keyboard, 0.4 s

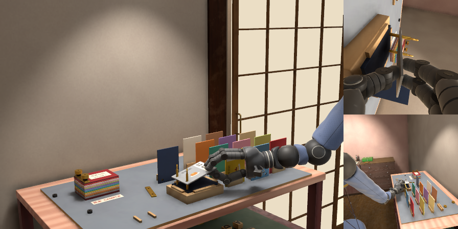R 122 456 1337, -99 12 -4, -12 -98 -14, 0, tips 0 -11 176, 15 9 177, -15 9 178. Base. Camera 552, 0 20 98, 100 2 0

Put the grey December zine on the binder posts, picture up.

> a1 f4 i1 l1
